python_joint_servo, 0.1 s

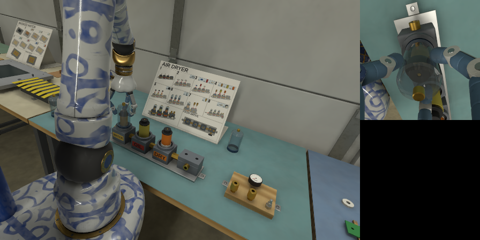R joints -15 8 16 118 -2 55 75, 376 183 137, -1 0 -100, 73 -68 -1, 46, tips 0 -31 147, 29 5 146, -22 23 146. Torso joints 508. Base. Camera -152 -301 510, 80 36 -48, 47 -87 13
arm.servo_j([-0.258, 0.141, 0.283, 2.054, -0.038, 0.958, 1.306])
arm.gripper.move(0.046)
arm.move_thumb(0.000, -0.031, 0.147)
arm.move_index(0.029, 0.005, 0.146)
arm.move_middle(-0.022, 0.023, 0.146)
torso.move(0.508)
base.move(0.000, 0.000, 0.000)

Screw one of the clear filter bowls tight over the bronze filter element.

arm.servo_j([-0.258, 0.138, 0.282, 2.055, -0.038, 0.957, 1.315])
arm.gripper.move(0.048)
arm.move_thumb(0.000, -0.032, 0.147)
arm.move_index(0.030, 0.007, 0.146)
arm.move_middle(-0.024, 0.024, 0.146)
